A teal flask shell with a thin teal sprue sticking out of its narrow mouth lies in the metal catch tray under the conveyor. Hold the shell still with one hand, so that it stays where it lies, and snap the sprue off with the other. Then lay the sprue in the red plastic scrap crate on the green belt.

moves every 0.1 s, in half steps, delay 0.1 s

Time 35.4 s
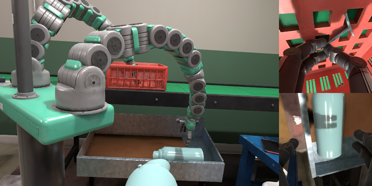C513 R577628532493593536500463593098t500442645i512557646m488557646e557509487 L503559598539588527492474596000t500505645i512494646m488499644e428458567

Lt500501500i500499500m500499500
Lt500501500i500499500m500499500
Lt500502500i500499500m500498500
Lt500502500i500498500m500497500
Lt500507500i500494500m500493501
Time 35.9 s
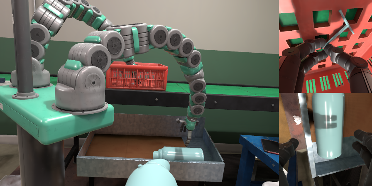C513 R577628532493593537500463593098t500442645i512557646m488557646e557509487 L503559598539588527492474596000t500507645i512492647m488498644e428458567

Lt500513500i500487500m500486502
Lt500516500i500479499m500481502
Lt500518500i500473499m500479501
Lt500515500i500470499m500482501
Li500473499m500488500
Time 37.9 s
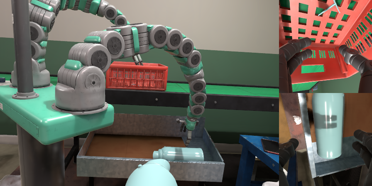C513 R577628532493593537500463593098t500442645i512557646m488557646e557509487 L501524594533589531464482591048t500533645i512468646m488468647e421436556

L494440487496486501500
L498452489497488499500
L497468495
L498480497498496501500
hold
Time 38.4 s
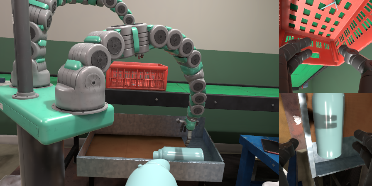C513 R577628532493593537500463593098t500442645i512557646m488557646e557509487 L499511592530590531454485588048t500533645i512468646m488468647e420429553

hold
L502500499
hold
L500500500
hold
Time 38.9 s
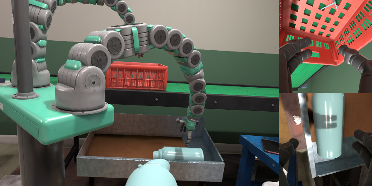C513 R577628532493593537500463593098t500442645i512557646m488557646e557509487 L499510591530590531454485587048t500533645i512468646m488468647e420429552

hold
hold
hold
hold
hold
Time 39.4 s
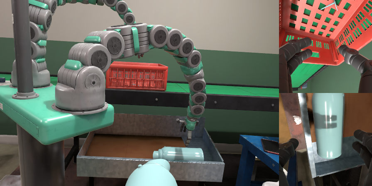C513 R577628532493593537500463593098t500442645i512557646m488557646e557509487 L499510591530590531454485587048t500533645i512468646m488468647e420429552

done
